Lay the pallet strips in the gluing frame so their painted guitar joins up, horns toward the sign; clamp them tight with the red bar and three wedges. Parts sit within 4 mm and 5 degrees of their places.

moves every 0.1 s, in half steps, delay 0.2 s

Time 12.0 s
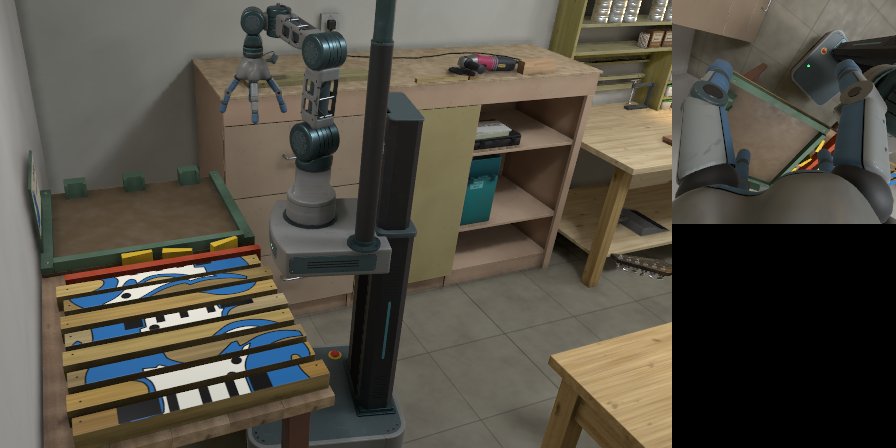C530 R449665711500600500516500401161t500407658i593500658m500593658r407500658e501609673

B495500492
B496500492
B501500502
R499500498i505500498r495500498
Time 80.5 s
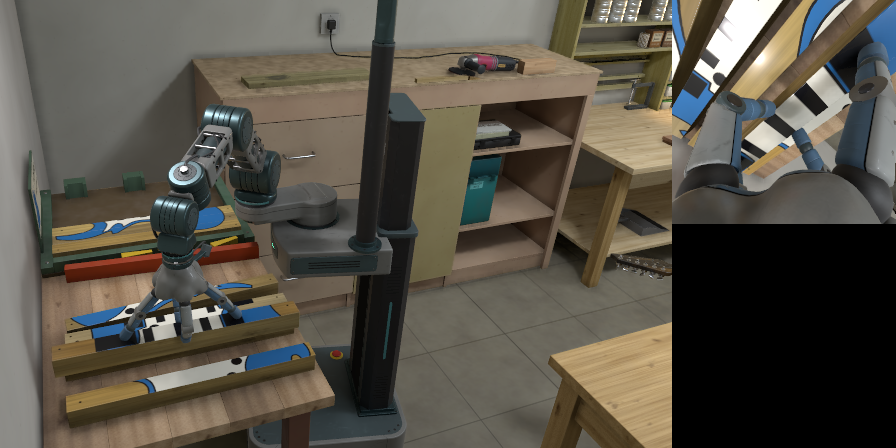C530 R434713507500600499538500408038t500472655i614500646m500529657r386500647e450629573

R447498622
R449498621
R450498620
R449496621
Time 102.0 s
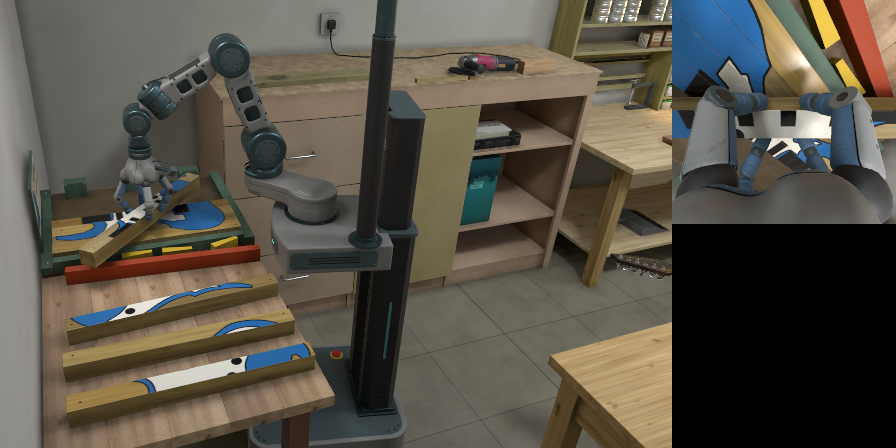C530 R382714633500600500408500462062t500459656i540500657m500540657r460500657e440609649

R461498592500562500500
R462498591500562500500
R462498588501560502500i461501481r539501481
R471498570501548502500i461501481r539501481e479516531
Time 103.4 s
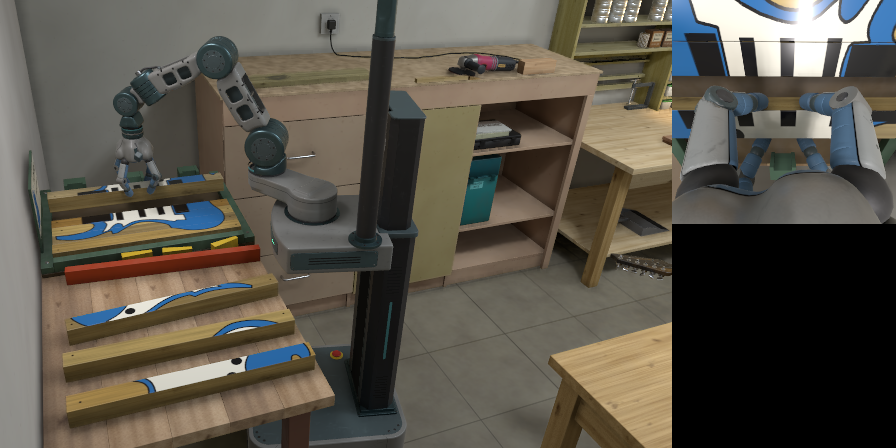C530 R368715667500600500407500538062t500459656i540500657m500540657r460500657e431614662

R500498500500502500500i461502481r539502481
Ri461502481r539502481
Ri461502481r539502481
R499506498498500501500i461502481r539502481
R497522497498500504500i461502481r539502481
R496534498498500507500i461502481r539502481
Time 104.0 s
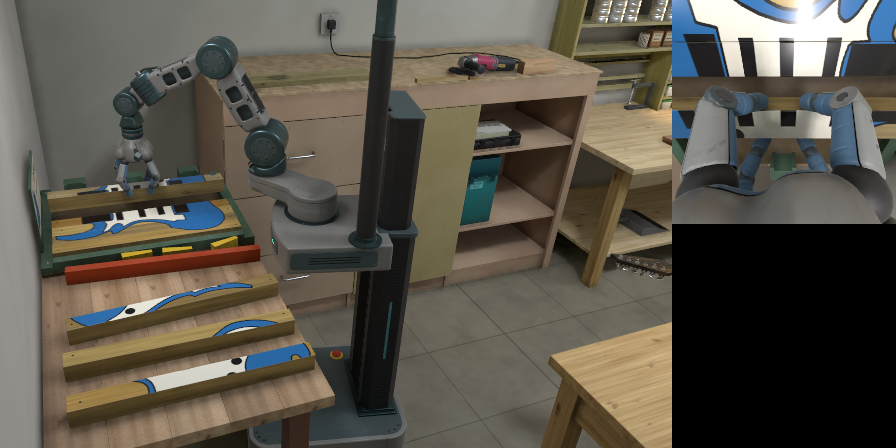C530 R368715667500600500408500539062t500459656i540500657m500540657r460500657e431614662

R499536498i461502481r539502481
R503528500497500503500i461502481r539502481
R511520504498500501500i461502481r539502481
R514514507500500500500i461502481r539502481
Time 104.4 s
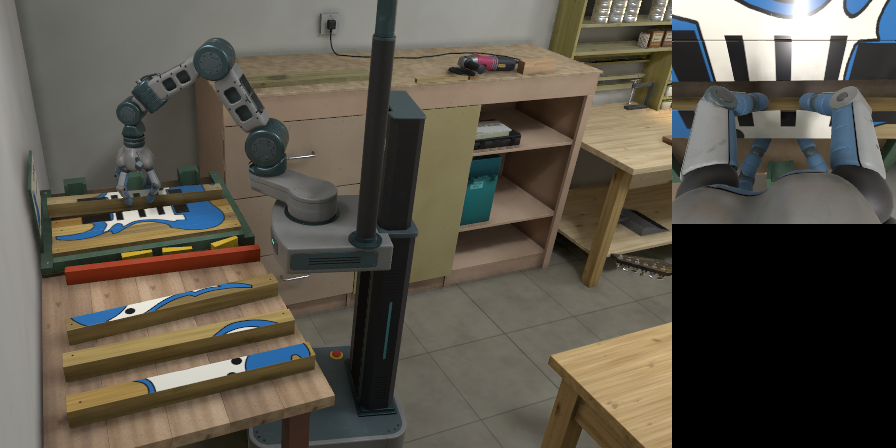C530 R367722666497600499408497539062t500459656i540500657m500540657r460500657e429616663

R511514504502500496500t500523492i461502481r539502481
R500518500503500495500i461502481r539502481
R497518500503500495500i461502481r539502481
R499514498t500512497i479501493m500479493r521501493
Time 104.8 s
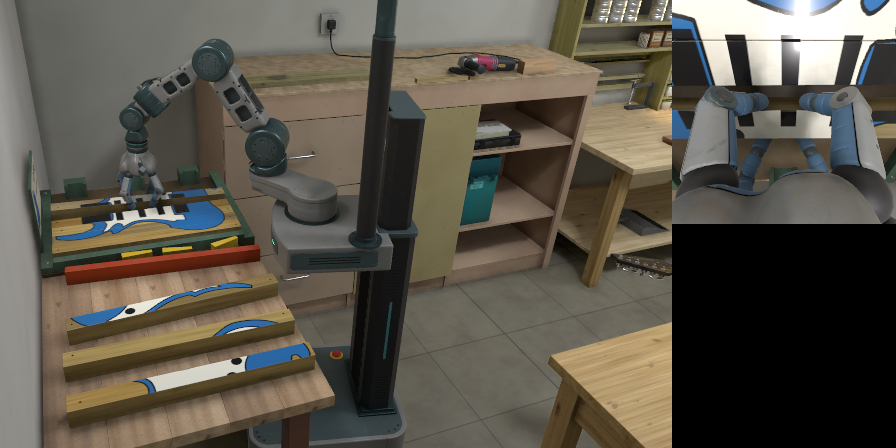C530 R369726667498600499408498538062t500459656i540500657m500540657r460500657e428617663

R499506498t500501500i501500500m500501500r500500501
Rt500498500i502500500m500502500r498500500
Rt500496500i504500500m500504500r496500500
R500502500t500494500i506500500m500506500r494500499
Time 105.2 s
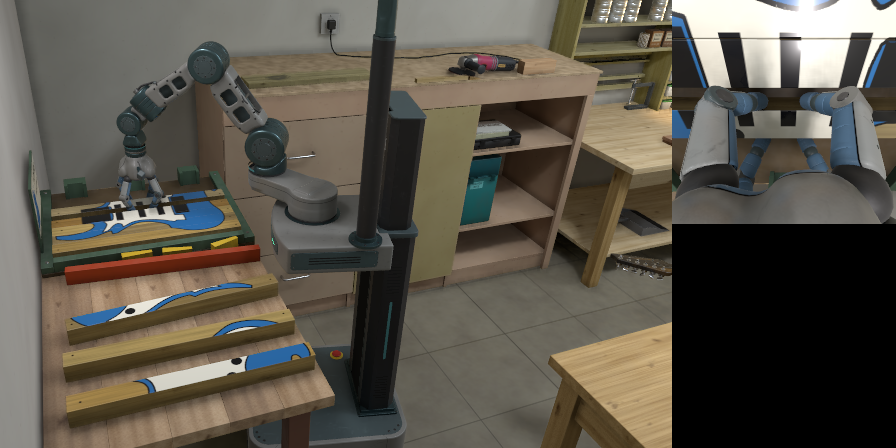C530 R369729667500600500408500538065t500458657i542500657m500542657r459500657e425618663

Rt500493500i507500500m500507500r493500500
Rt500496500i505500500m500505500
Ri502500500m500502500r498500500
R500498500495500497500t500500501
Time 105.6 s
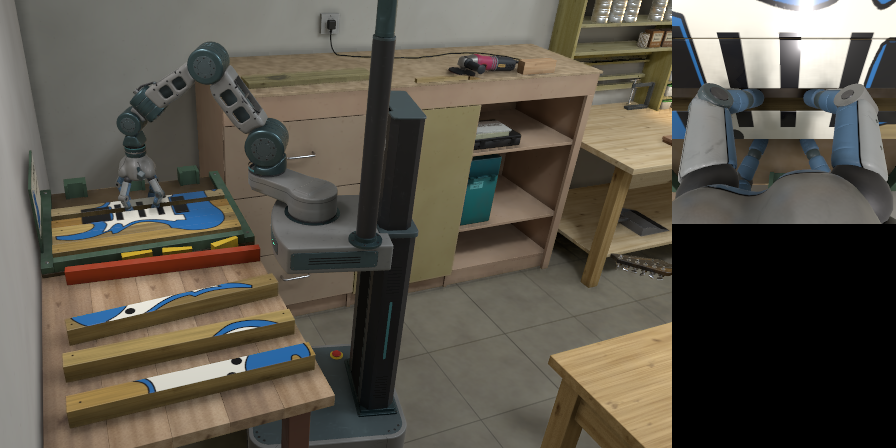C530 R368729667500600500408500538079t500451657i549500657m500548657r452500657e425618663

R498494501486500493500
R500492503478500490500
R500490500471500488500
R505488493471500488500
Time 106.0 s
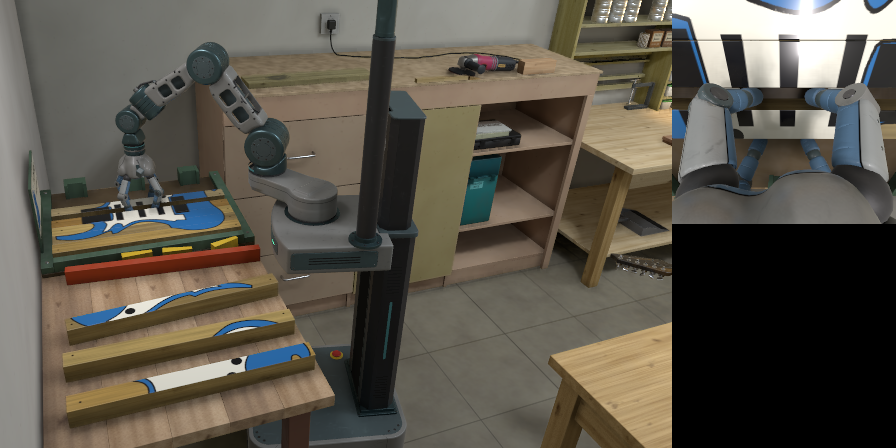C530 R368728666503600494408505538080t500450657i550500657m500549657r451500657e424619664

R508490482475500490500
R515494471482500494500r500500501
R515498466r501500501
R512502471496500498500
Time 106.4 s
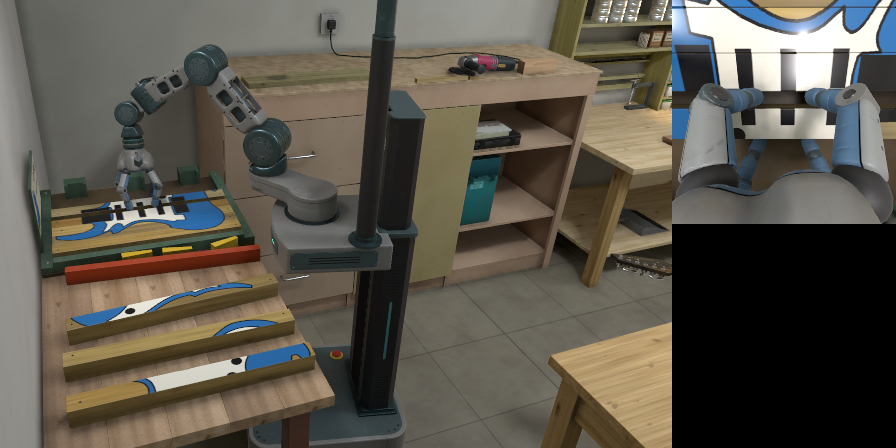C530 R369726664510597476409518536081t500451658i550500657m500551657r449500657e421622671

Rm500497500r503500500
Rr504500500
hold
hold
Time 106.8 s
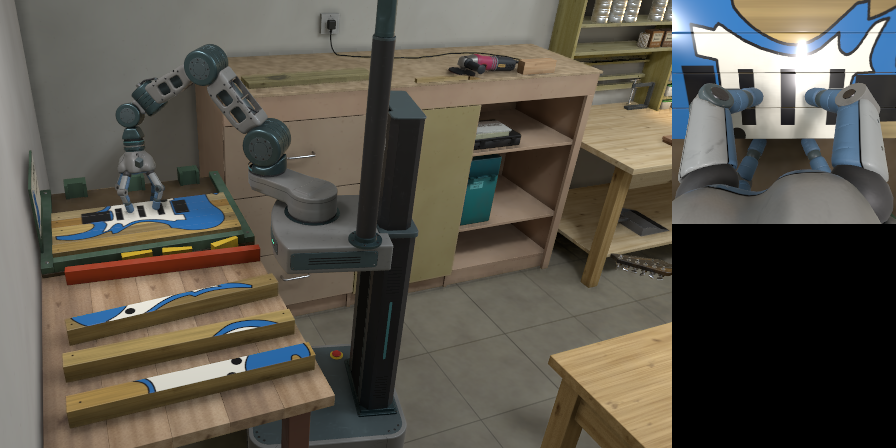C530 R371726660511596473409520536081t500451658i550500657m500551657r449500658e422622671

R498492507508500503500t500498500i502500500m500499500r502500499
R495478512517500507500
R495454510521500509500m500501500r500500499
R500438500519500507500t500501500i499500500m500499500r501500500
R508440482515500505500t500505499i494500499m500494499r506500499
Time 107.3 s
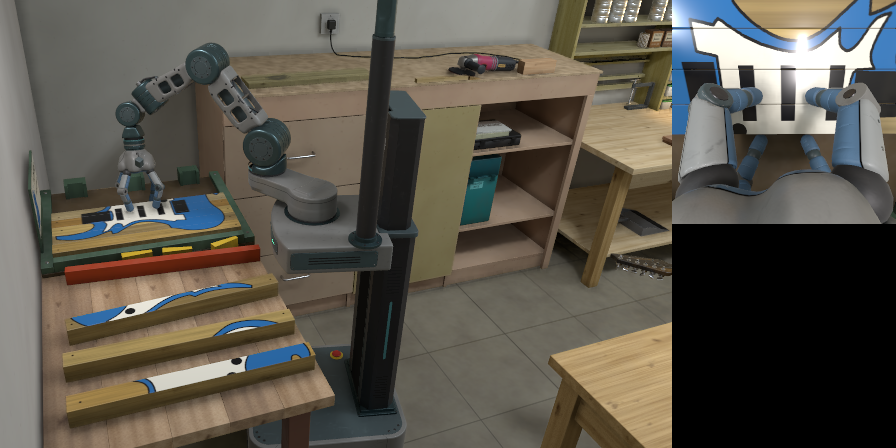C530 R371724661508597478408516537082t500449658i551500657m500550657r451500657e424620669

R518454460512500505500t500501500i500500501m500499500r500500501
R531474428i500500501m500501500r498500500
R543490400506500500500
R550500383
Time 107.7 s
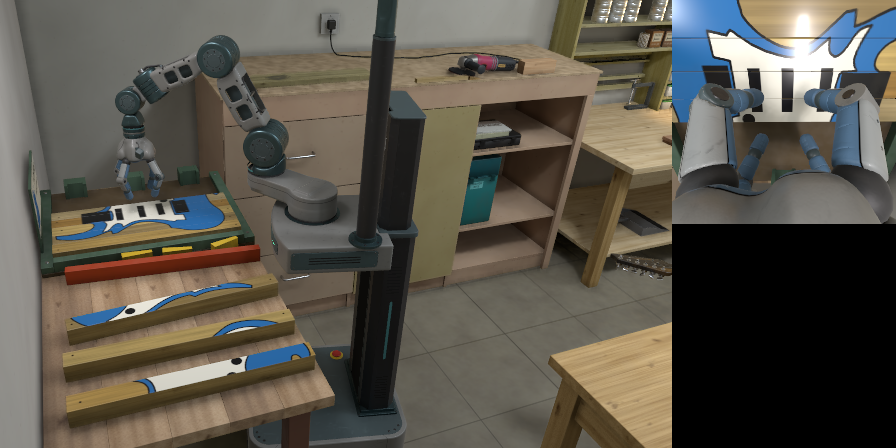C530 R372713658504599490408507538076t500452657i548500657m500547657r454500657e433613662

R553502378e533486456
R554502376500500500500e530488458
R557500376501500502500e525490455
R554500373
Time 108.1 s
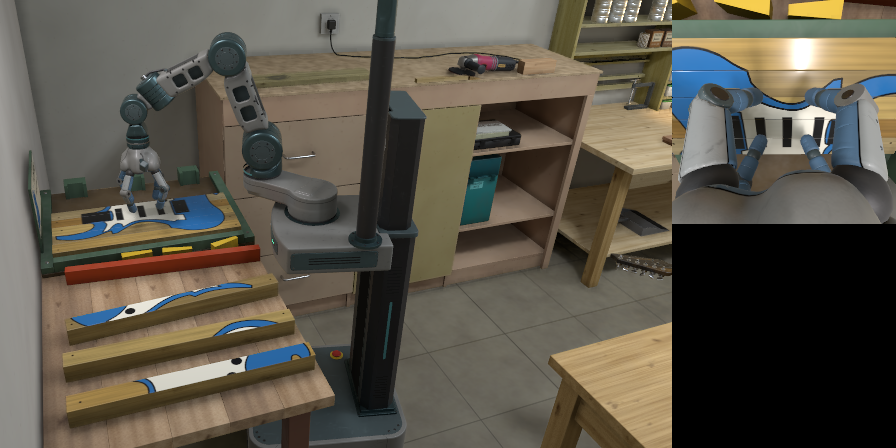C530 R382712635503600492408506539080t500450658i549500658m500549657r451500657e440609652

R556502375502500499500
R554502376
R554502376502498499500
R554500376501498502500
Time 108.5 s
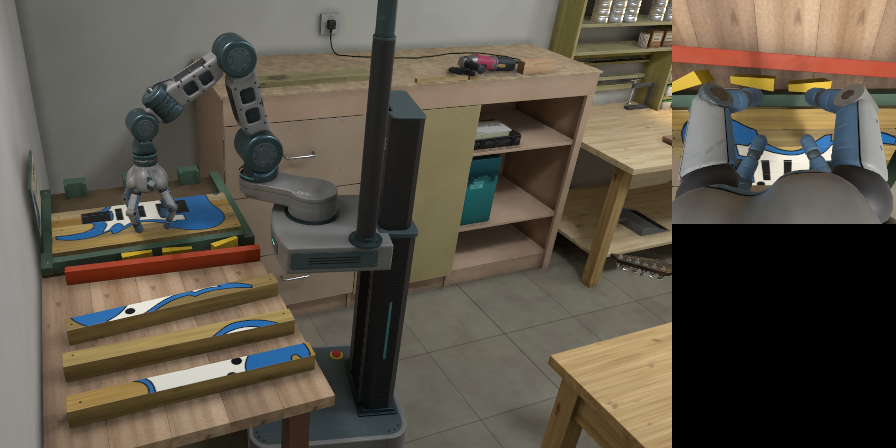C530 R393712609502600494408504539080t500450658i549500658m500549657r451500657e445607642

R554500376501500502500
R554500376
R554502376500500500500
R554502376501500502500
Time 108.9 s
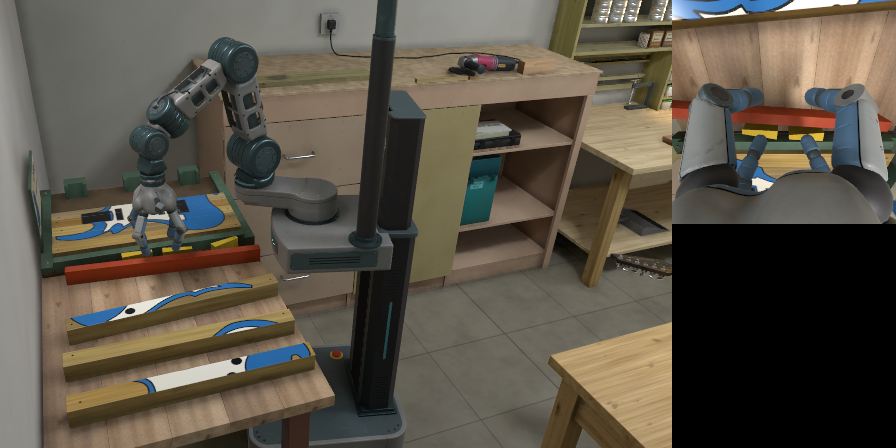C530 R404712583502600496408503539080t500450658i549500658m500549657r451500657e446607628

R556500375
R556500375501498502500
R554502376
R554502376500500500500
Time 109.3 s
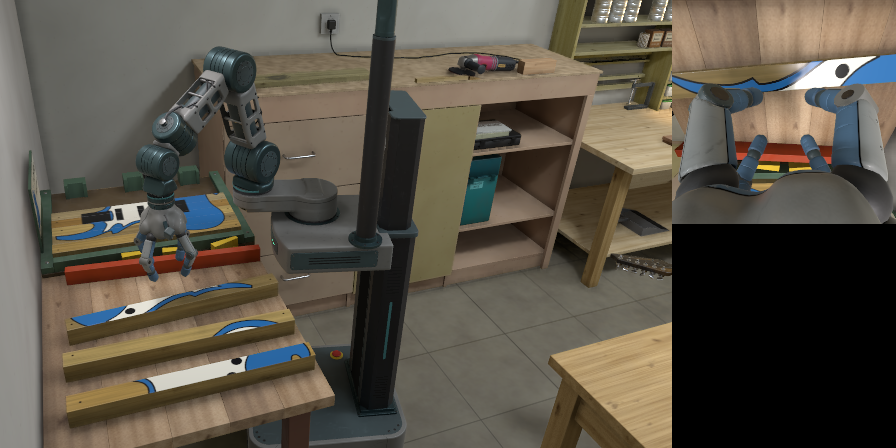C530 R416712557501600497408502539080t500450658i549500658m500549657r450500657e447609611

R554502376500500500500
R554500376501500502500
R554502376501500502500e520538404
R554504376
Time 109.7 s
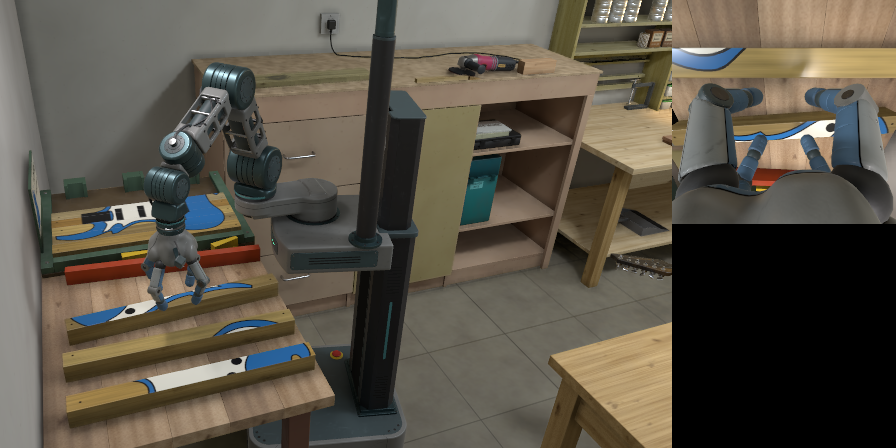C530 R427713531501600498408501539080t500450658i549500658m500549657r450500657e449613591

R551510379500500500500
R549530389
R544548404
R529546433498500501500
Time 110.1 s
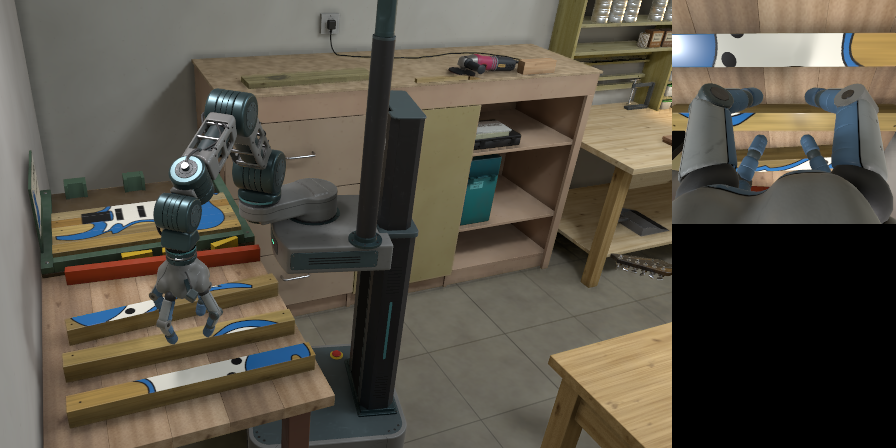C530 R438714505501600500408500539080t500450658i549500658m500549657r450500657e454622570

R517534459
R506516482
R500504494
hold
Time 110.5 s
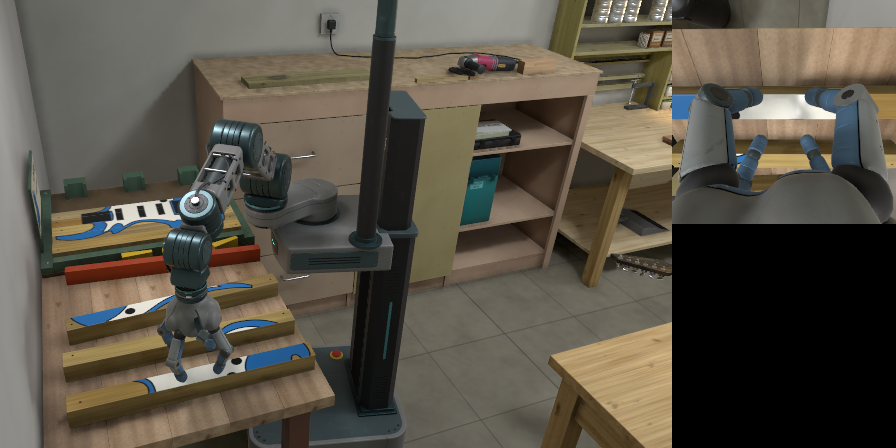C530 R445723490500600501408500539080t500450658i549500658m500549657r450500657e458632556

hold
hold
R498500501
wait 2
R500516500500498500500
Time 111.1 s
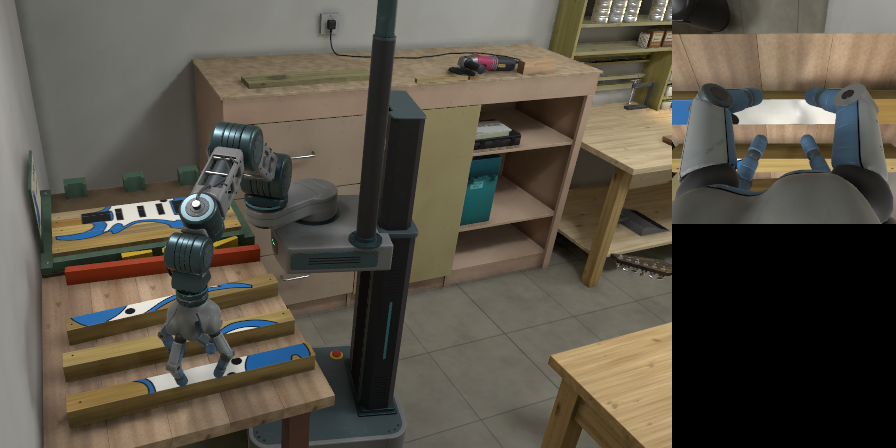C530 R445723489500600500408500539080t500450658i549500658m500549657r450500657e458632555

R501530502
R501534502
R498526501
R498524501
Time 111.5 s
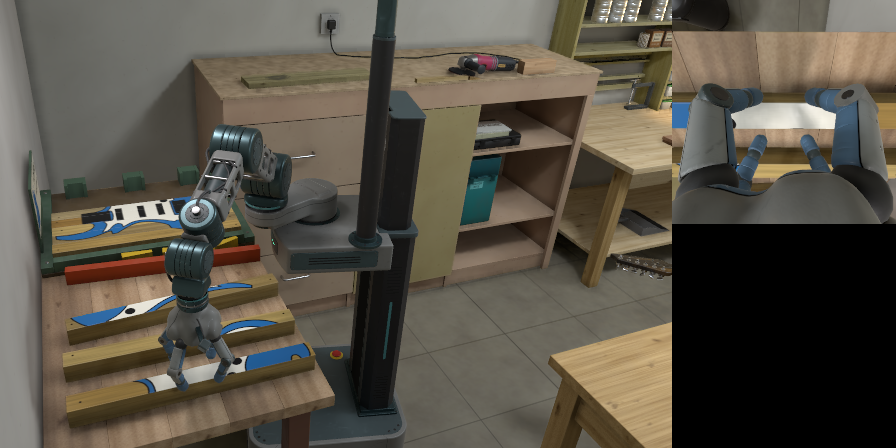C530 R445727489500600500408500538080t500450658i549500658m500549657r450500657e458633555

R498522501t500505500i494500500m500495500r505500500
R500514500
Rt500505500i494500500
Rt500505500i494500500m500496500r504500500
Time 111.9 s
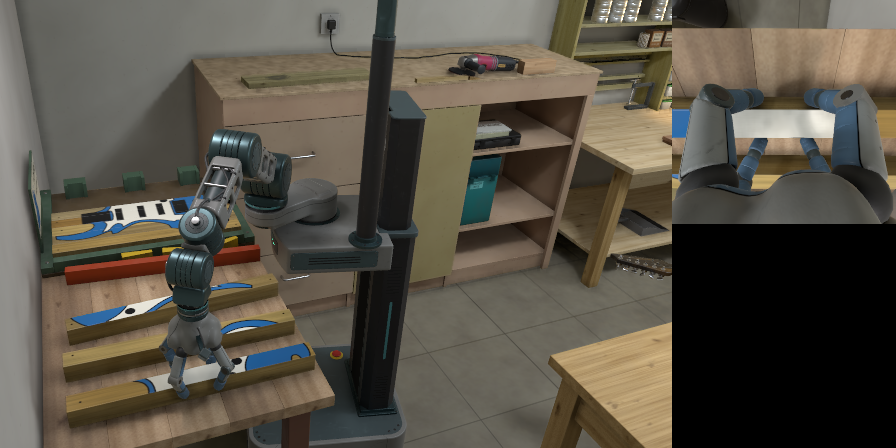C530 R445732489500600500408500538075t500453658i547500658m500547657r453500657e457635553

Rt500501500i499500500m500496500r504500500
Rm500496500r504500500
Rt500505499i491500498m500494499r506500499
Rt500517495i474500491m500479493r521500493
Rt500526490i461500483m500465485r534500486
Rt500527489i458500480m500460482r539500482
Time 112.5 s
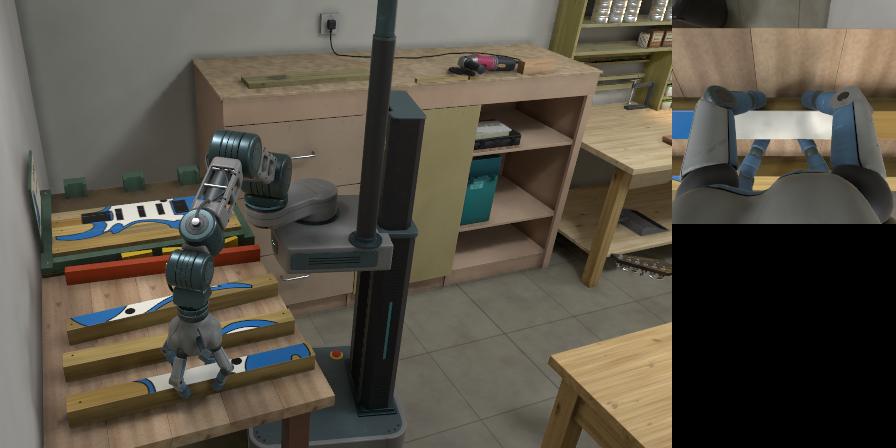C530 R445732489500600500408500538067t500456658i544500658m500542657r458500657e457636553

R500494500i460500481m500461482
R497476500
R493450498
R489422496
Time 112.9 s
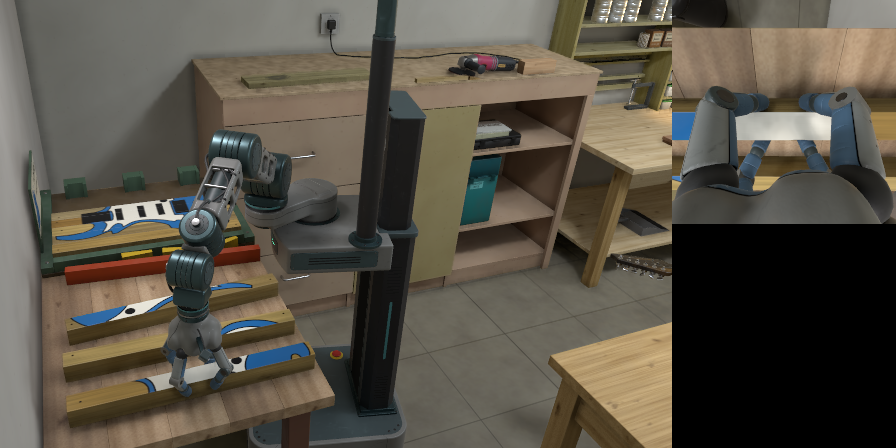C530 R445732489500600500408500538062t500460656i540500657m500541657r459500657e457636553

R487406498
R485422513
R479452534
R467480569
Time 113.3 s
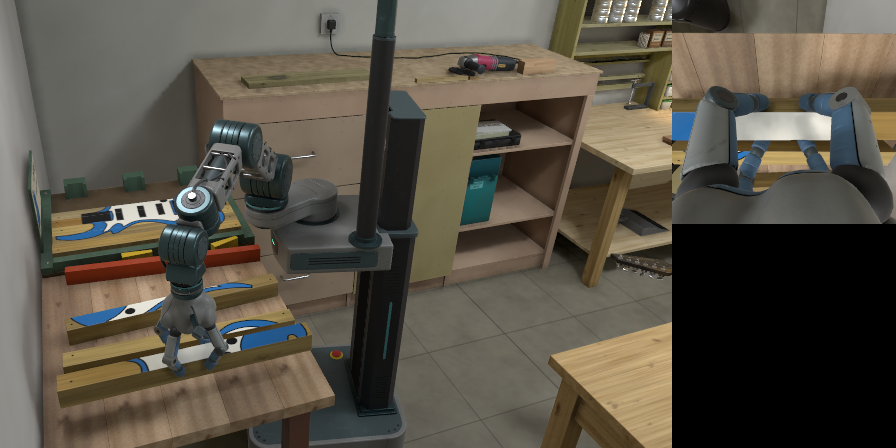C530 R442717489500600500408500538062t500460656i540500657m500541657r459500657e457631556

R456492599
R449496618
R449498624e468460597
R449498624
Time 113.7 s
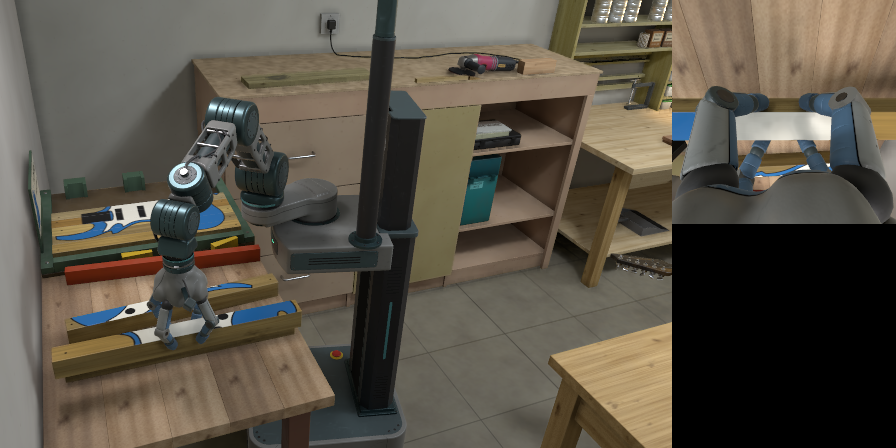C530 R435713505500600500408500538062t500460656i540500657m500541657r459500657e454623567

R447498625
R447498625
R449498624
R447498625
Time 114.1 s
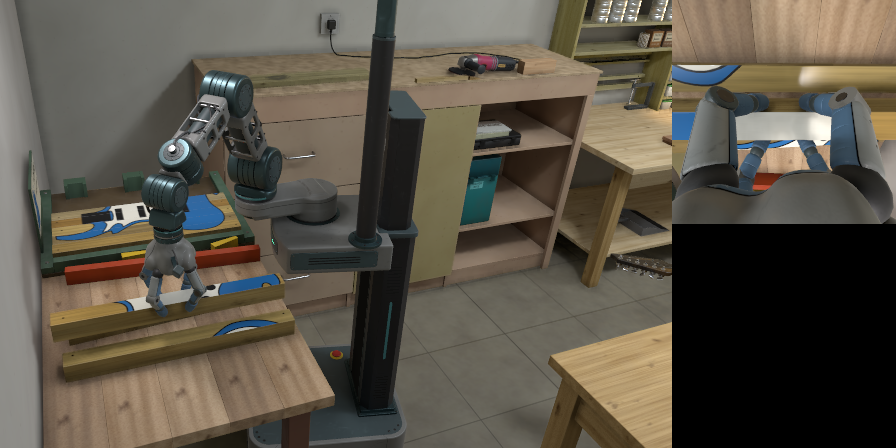C530 R424713531500600499408500538062t500460656i540500657m500541657r459500657e448615588

R447498625
R449498624
R449498624
R449498624
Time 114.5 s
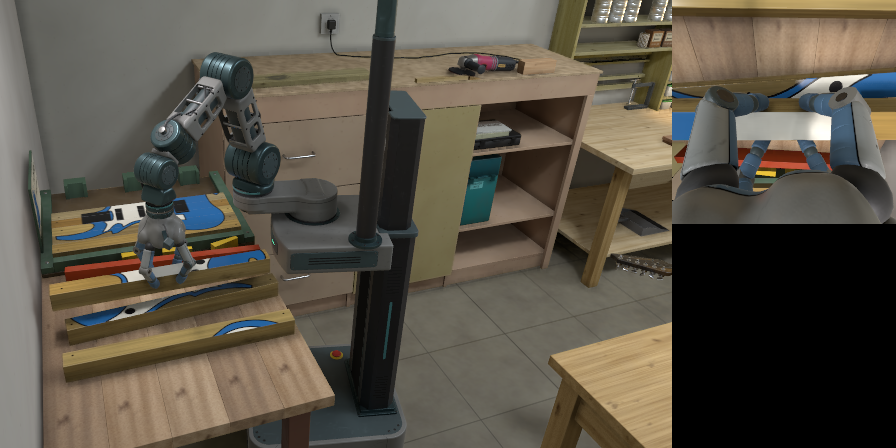C530 R413714557500600499408500538062t500460656i540500657m500541657r459500657e446610607

R446498624
R446498624
R447500625t500524491i461501481m500461481
R449498624
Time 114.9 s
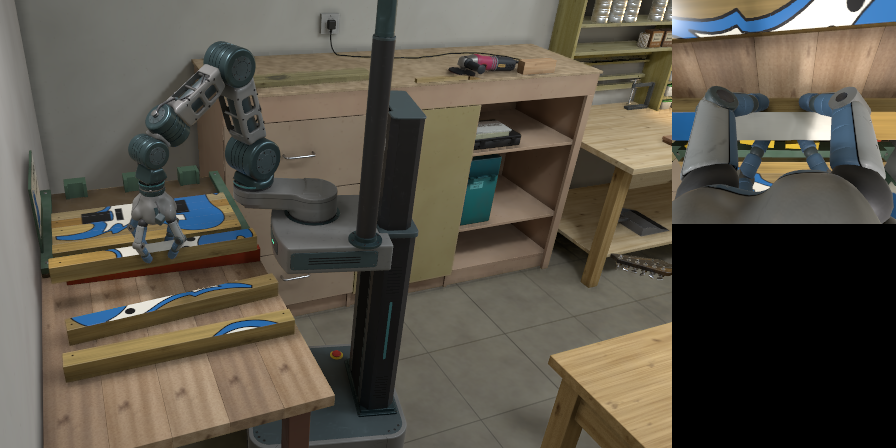C530 R402714583500600499407500538062t500460656i540500657m500541657r459500657e445608623

R449498624
R449498624e487504559
R449500624i461501481r539501481e483506557
R446498624
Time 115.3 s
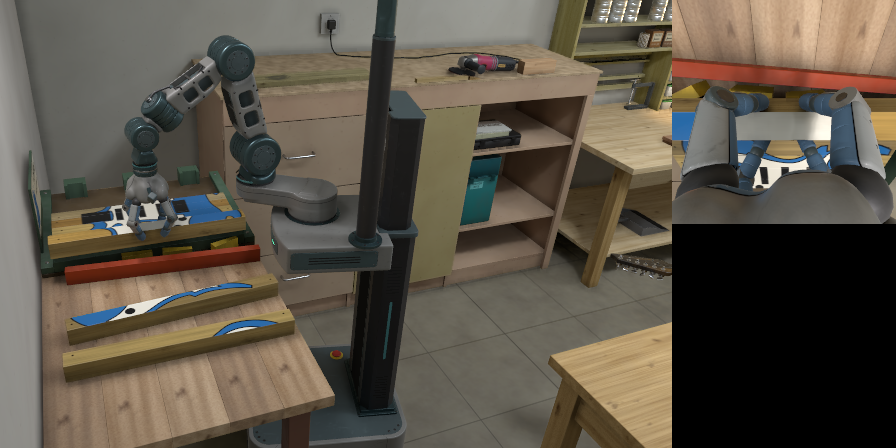C530 R392714609500600500407501538062t500460656i540500657m500541657r459500657e444607636

R447498622
R447498622
R447498625
R447498625
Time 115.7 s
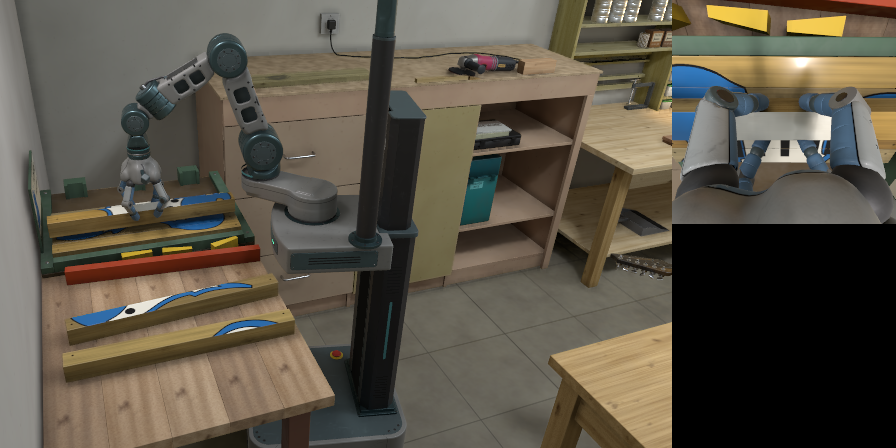C530 R381715635501600500407501538062t500460656i540500657m500541657r459500657e440609647

R449500624
R450500617
R454498609
R464498581
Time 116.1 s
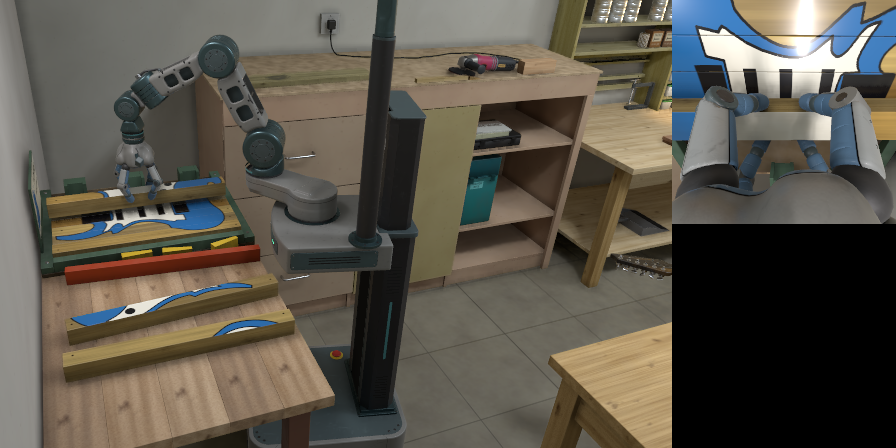C530 R370715661501600499407501538062t500460656i540500657m500541657r459500657e433612658

R478498554
R491496523
hold
hold
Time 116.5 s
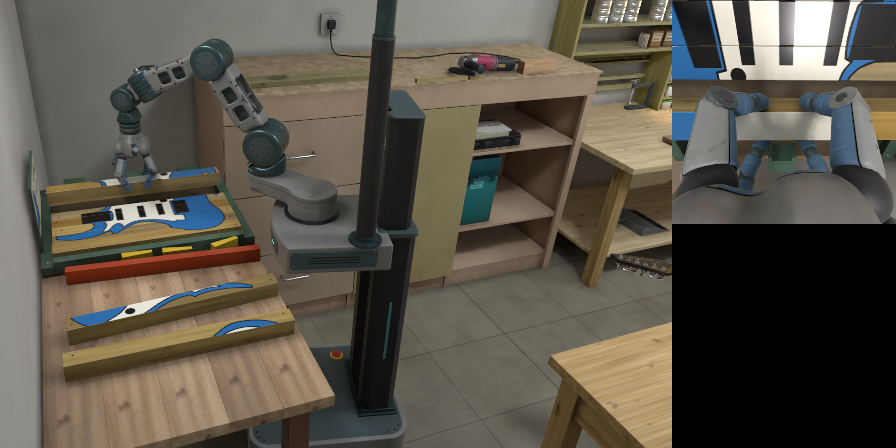C530 R364715677501600499408501538062t500460656i540500657m500541657r459500657e427617666

R500498497501500502500
Ri461501481r539501481
Ri461501481r539501481
R500496500i461501481r539501481
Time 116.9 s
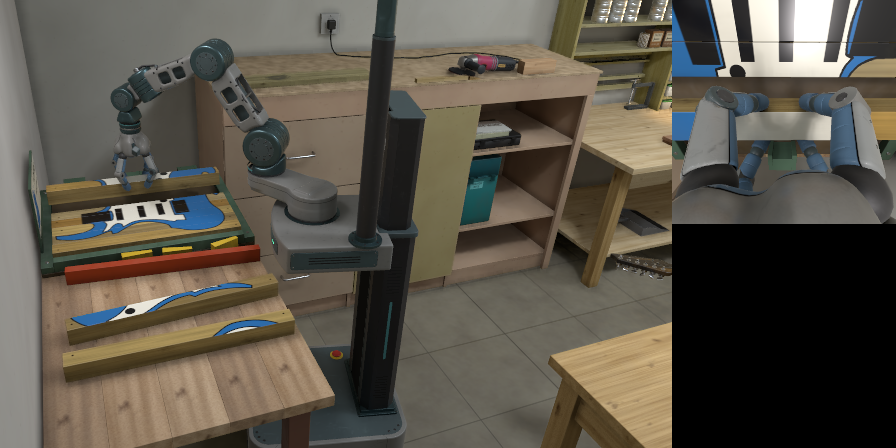C530 R363715677500600500408500538062t500460656i540500657m500541657r459500657e427617666

Ri461501481r539501481
Ri461501481r539501481
Ri461501481r539501481
Rt500524492i461501482r539501481
R502506499498500501500i461501482r539501481
R500524497498500504500i461502482r539501481
R499536498497502505500i461502481r539502481
R500536500497500505500i461502482r539502481
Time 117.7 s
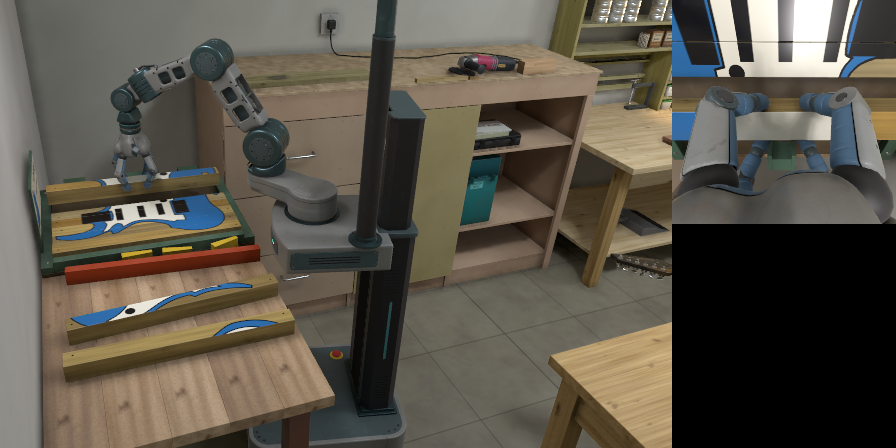C530 R363716676500600500408500538062t500460656i540500657m500541657r459500657e427617666

R507530502i461502482r539502481
R514520504i461502482r539502481
R513514502502500499500i461502482r539502481
R508514503502500496500i461502482r539502481
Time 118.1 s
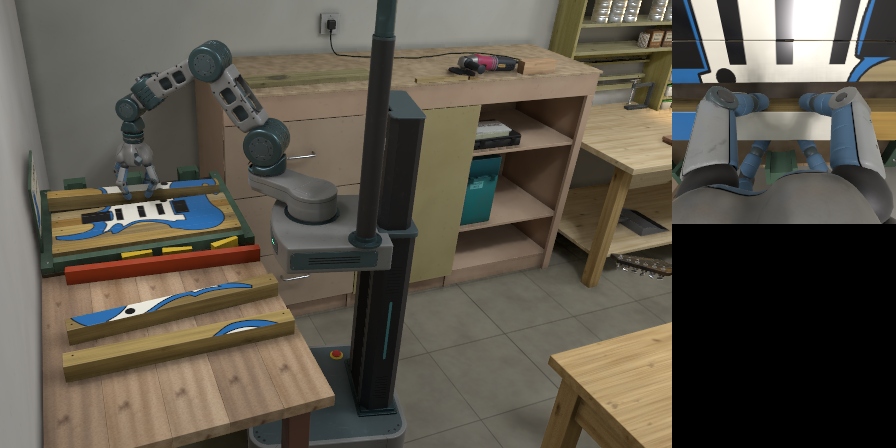C530 R364724677496600498408497538062t500460656i540500657m500541657r459500657e425618667

R501518502i461502482r539502481
R500518500502502496500i461502481m499460480r539502481
R499516498502500496500t500512497i479501493m500478493r521501493
Rt500499500i500500501m500501500r500500501
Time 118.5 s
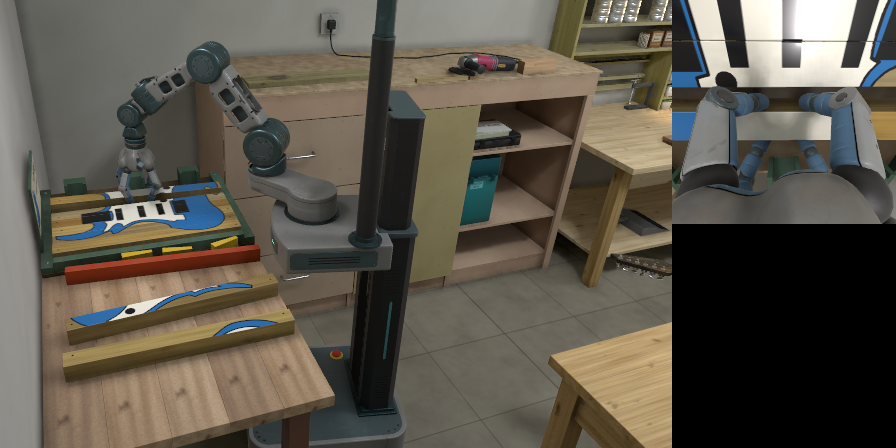C530 R365728677498600499408499538062t500460656i540500657m500541657r459500657e424620667

Rt500498500i502500500m500502500r498500500
Rt500496500i504500500m500504500r496500500
Rt500494500i507500499m500506500r494500499
Rt500493500i507500499m500506500r493500500
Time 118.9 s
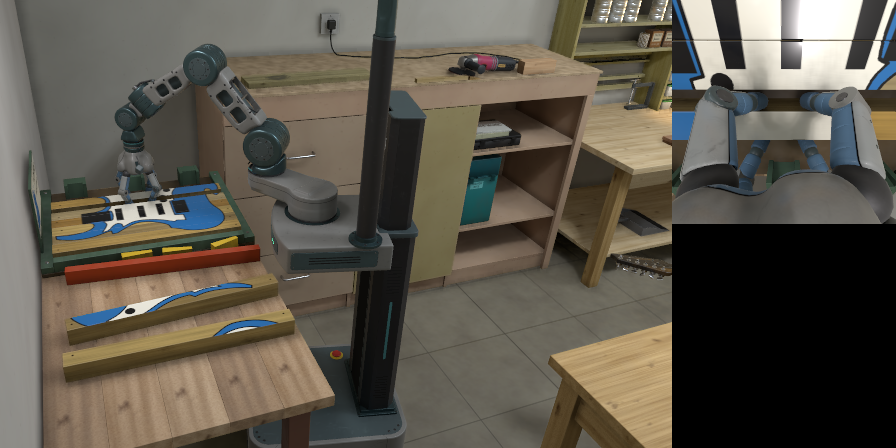C530 R365729677500600500408500538066t500458657i542500658m500543657r457500657e422621667

Ri505500500r496500500
Rt500498500i502500500m500502500
R498496501496500498500
R498492501486500493500
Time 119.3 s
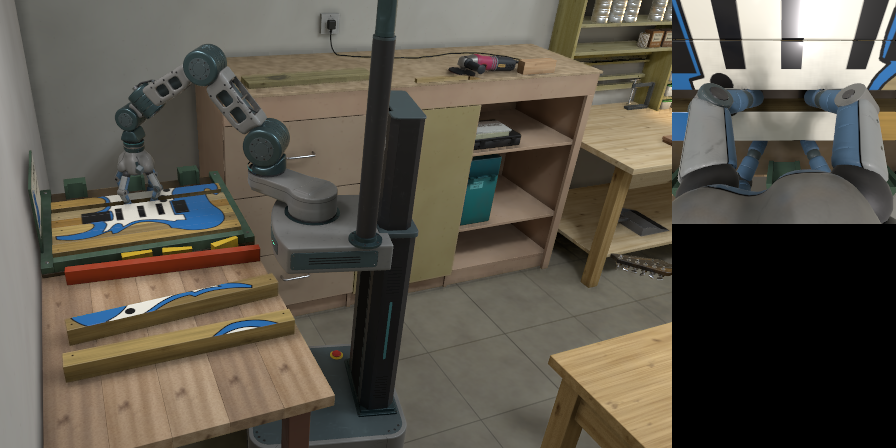C530 R365730677500600500408500538079t500451657i549500657m500549657r451500657e422621667

R500490503478502490500
R501488502471502488500
R503486492471500488500
R508488482475498490500
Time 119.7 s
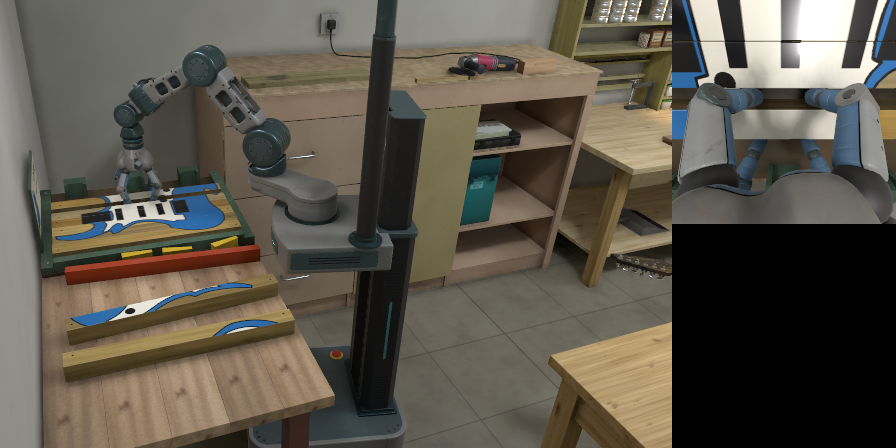C530 R365728677504600491408507538080t500450657i549500657m500549657r451500657e420623670

R512492471482498494500
R514498467490500498500t500500501r501500501
R512500474m500498501
Rm500499500r503500500
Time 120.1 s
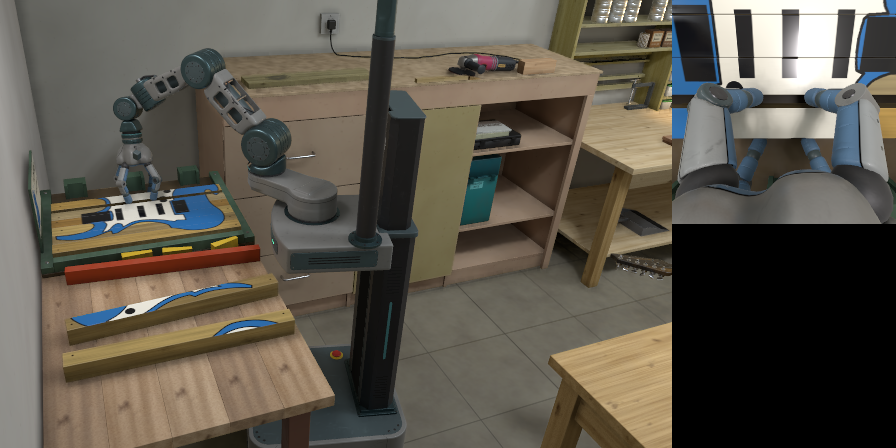C530 R366726673510596475409519536081t500451657i549500657m500551657r449500657e418626676

Rm500498500r503500500
hold
Rr504500500
R502498499502500499500t500498500i502500501m500499500r502500500
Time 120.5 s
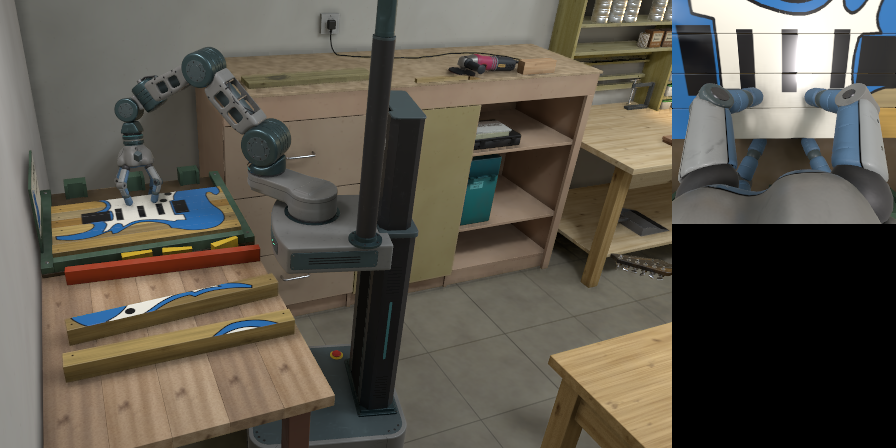C530 R367726670510596473409520536081t500451658i549500657m500551658r449500658e419625675

R497492505507500502500e510494496
R495482512515500505500r501500499e519484489
R496458511521500509500m500500499
R498438501521500509500t500501500i498500500m500499500r502500500
R506438482517500507500t500504499i493500498m500494499r506500499
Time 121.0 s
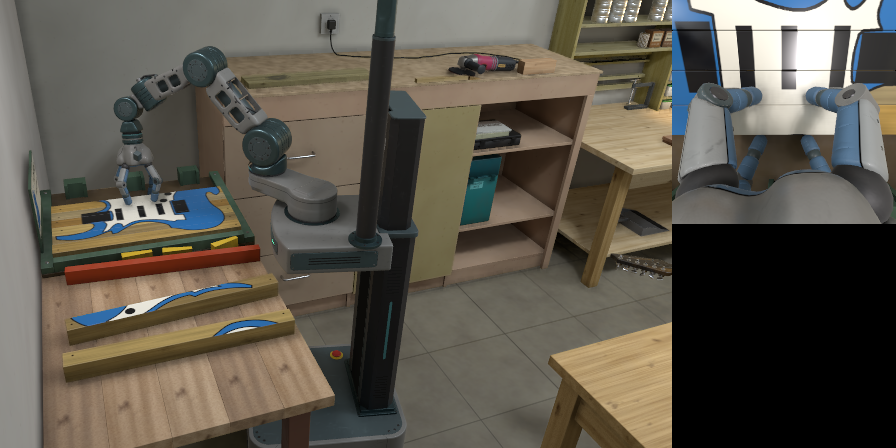C530 R367724671509597478408517537083t500449658i551500658m500550658r450500658e421624674

R517452464512500505500t500501499i499500499m500500501r501500500
R532474433507498502500t500501500m500501500r498500500
R544490401506498500500
R553500380503498500500i501500501
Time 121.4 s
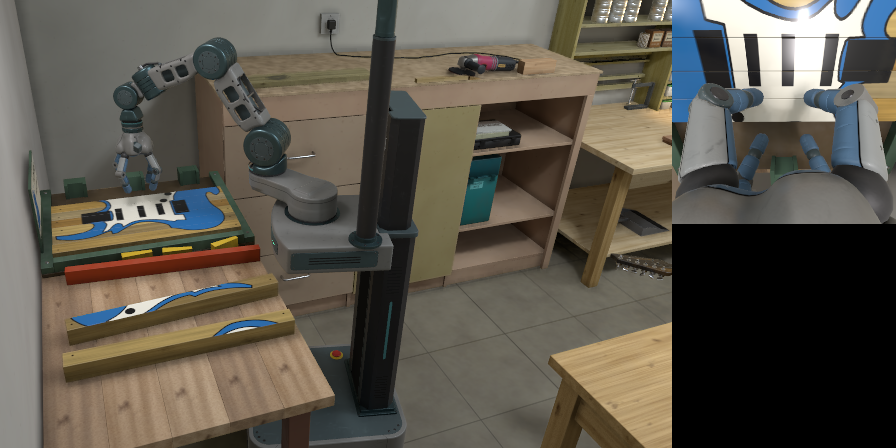C530 R368713669503599490408507538077t500451657i547500657m500547657r454500657e430616667

R556502375503498500500
R557502376503496500500
R557502374503496500500
R557502374
